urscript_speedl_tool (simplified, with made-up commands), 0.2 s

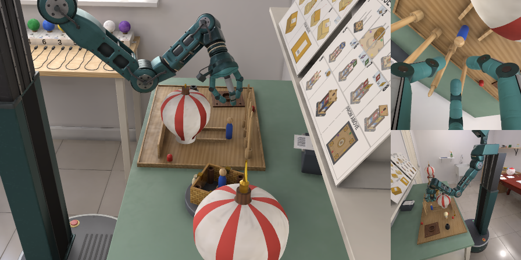R 122 682 1245, 28 96 -6, -17 11 98, 36, tips 0 -26 152, 23 13 152, -23 13 152. Base. Camera 838, 0 54 84, 100 -1 0

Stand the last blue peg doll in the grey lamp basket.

speedl(in_tool([0.026, -0.008, 0.101, 0.24, 0.83, 0.04]), a=5)
rq_move(193)
set_thumb([0.000, 0.000, 0.000])
set_index([0.000, 0.000, 0.000])
set_middle([0.000, 0.000, 0.000])
set_base([0.000, 0.000, 0.00])
